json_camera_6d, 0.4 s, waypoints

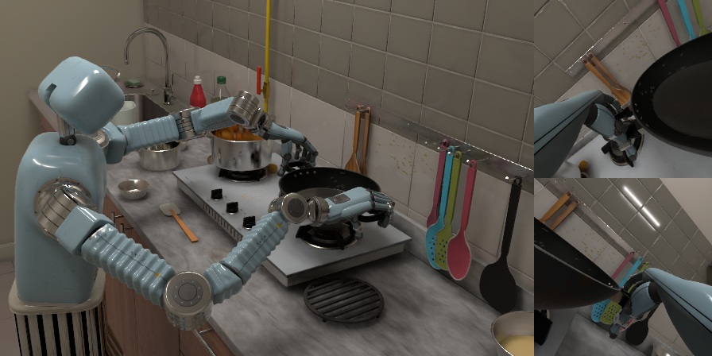R 248 105 1461, 44 73 53, 81 -58 13, 46, tips 16 47 129, 25 114 127, 6 104 127, -11 104 122, -27 106 106. L 76 -26 1714, -6 92 38, -86 15 -48, 62, tips 16 -47 129, 25 -127 127, 6 -123 128, -11 -121 122, -28 -123 106. Camera 779, 3 -92 -39
{"right": {"position": [0.248, 0.105, 1.461], "rotation": [-0.398, -0.368, 0.840, 0.807, -0.576, 0.131], "gripper": 0.046, "thumb": [0.016, 0.047, 0.129], "index": [0.025, 0.114, 0.127], "middle": [0.006, 0.104, 0.127], "ring": [-0.011, 0.104, 0.122], "little": [-0.027, 0.106, 0.106]}, "left": {"position": [0.076, -0.026, 1.714], "rotation": [0.499, 0.355, -0.791, -0.865, 0.146, -0.480], "gripper": 0.062, "thumb": [0.016, -0.047, 0.129], "index": [0.025, -0.127, 0.127], "middle": [0.006, -0.123, 0.128], "ring": [-0.011, -0.121, 0.122], "little": [-0.028, -0.123, 0.106]}}

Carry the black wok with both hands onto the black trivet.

{"right": {"position": [0.245, 0.098, 1.458], "rotation": [-0.396, -0.371, 0.840, 0.818, -0.558, 0.139], "gripper": 0.031, "thumb": [0.016, 0.057, 0.129], "index": [0.024, 0.101, 0.125], "middle": [0.006, 0.093, 0.124], "ring": [-0.011, 0.104, 0.122], "little": [-0.027, 0.106, 0.106]}, "left": {"position": [0.073, -0.033, 1.709], "rotation": [0.492, 0.352, -0.797, -0.870, 0.152, -0.469], "gripper": 0.047, "thumb": [0.016, -0.061, 0.129], "index": [0.024, -0.110, 0.126], "middle": [0.006, -0.116, 0.126], "ring": [-0.011, -0.120, 0.122], "little": [-0.028, -0.123, 0.106]}}
